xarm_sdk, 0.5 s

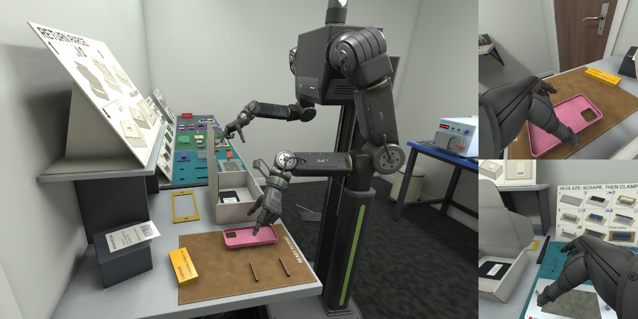R 368 -190 1009, 6 67 -74, 100 -9 0, 61, tips 13 -11 103, 13 89 104, 5 37 63, -8 34 56, -18 33 50. L 360 292 908, 57 1 -82, -2 -100 -2, 60, tips 13 10 103, 13 -88 104, 5 -36 62, -8 -34 55, -19 -34 49. Base. Camera 484 883 1326, -13 -93 -35, -99 13 2
right.set_servo_cartesian([368.4, -190.1, 1009.5, -180.0, -41.9, 85.1])
right.set_gripper_position(640)
right.move_thumb(12.7, -10.6, 103.2)
right.move_index(12.9, 88.8, 103.9)
right.move_middle(4.8, 36.5, 62.9)
right.move_ring(-8.3, 33.9, 55.7)
right.move_little(-18.2, 33.1, 50.5)
left.set_servo_cartesian([360.0, 291.6, 908.4, -178.6, -34.8, -1.9])
left.set_gripper_position(629)
left.move_thumb(12.9, 10.3, 103.3)
left.move_index(12.7, -87.7, 104.3)
left.move_middle(4.9, -36.3, 62.3)
left.move_ring(-8.4, -33.7, 55.2)
left.move_little(-18.6, -33.7, 49.1)
base.move(0.0, 0.0, 0.0)

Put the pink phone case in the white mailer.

right.set_servo_cartesian([368.3, -190.1, 1009.4, -180.0, -41.9, 85.1])
right.set_gripper_position(643)
right.move_thumb(12.5, -10.3, 103.3)
right.move_index(13.5, 89.0, 104.3)
right.move_middle(4.8, 36.5, 62.8)
right.move_ring(-8.5, 34.0, 55.6)
right.move_little(-18.1, 33.2, 50.5)
left.set_servo_cartesian([362.0, 290.7, 899.8, -178.7, -35.1, 3.8])
left.set_gripper_position(634)
left.move_thumb(13.1, 10.3, 103.3)
left.move_index(12.6, -88.1, 104.3)
left.move_middle(4.9, -36.3, 62.4)
left.move_ring(-8.5, -33.0, 54.6)
left.move_little(-17.9, -33.6, 48.3)
base.move(0.1, -0.2, 0.0)
